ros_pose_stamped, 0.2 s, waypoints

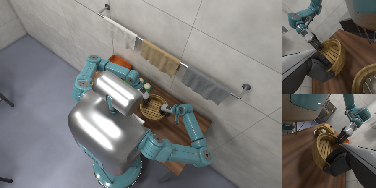R 366 -151 140, 0 0 -100, 0 100 0, 11, tips 15 36 124, 21 61 125, 4 63 125. L 357 31 140, 0 0 -100, -8 100 0, 11, tips 15 -37 124, 20 -63 124, 4 -64 125. Base. Camera -210 -306 1372, 42 27 -87, 62 -79 6
right_pose: {position: {x: 0.3657, y: -0.1506, z: 0.1398}, orientation: {x: 0.001, y: -1.000, z: 0.001, w: 0.000}}
right_gripper: {position: 0.0112}
right_thumb: {thumb_x: 0.0155, thumb_y: 0.0358, thumb_z: 0.1240}
right_index: {index_x: 0.0206, index_y: 0.0612, index_z: 0.1251}
right_middle: {middle_x: 0.0043, middle_y: 0.0629, middle_z: 0.1249}
left_pose: {position: {x: 0.3572, y: 0.0313, z: 0.1396}, orientation: {x: -0.042, y: 0.999, z: 0.001, w: 0.001}}
left_gripper: {position: 0.0106}
left_thumb: {thumb_x: 0.0151, thumb_y: -0.0375, thumb_z: 0.1235}
left_index: {index_x: 0.0205, index_y: -0.0626, index_z: 0.1245}
left_middle: {middle_x: 0.0038, middle_y: -0.0635, middle_z: 0.1251}
base: {forward: 0.0000, left: 0.0000, turn_left: 0.000}

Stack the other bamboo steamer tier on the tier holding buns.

right_pose: {position: {x: 0.3660, y: -0.1510, z: 0.1399}, orientation: {x: -0.001, y: -1.000, z: 0.002, w: -0.001}}
right_gripper: {position: 0.0000}
right_thumb: {thumb_x: 0.0173, thumb_y: 0.0526, thumb_z: 0.1177}
right_index: {index_x: 0.0200, index_y: 0.0495, index_z: 0.1206}
right_middle: {middle_x: 0.0044, middle_y: 0.0570, middle_z: 0.1226}
left_pose: {position: {x: 0.3573, y: 0.0311, z: 0.1399}, orientation: {x: -0.039, y: 0.999, z: -0.002, w: 0.000}}
left_gripper: {position: 0.0000}
left_thumb: {thumb_x: 0.0165, thumb_y: -0.0532, thumb_z: 0.1176}
left_index: {index_x: 0.0202, index_y: -0.0540, index_z: 0.1217}
left_middle: {middle_x: 0.0041, middle_y: -0.0569, middle_z: 0.1224}
base: {forward: -0.0085, left: 0.0079, turn_left: 0.000}
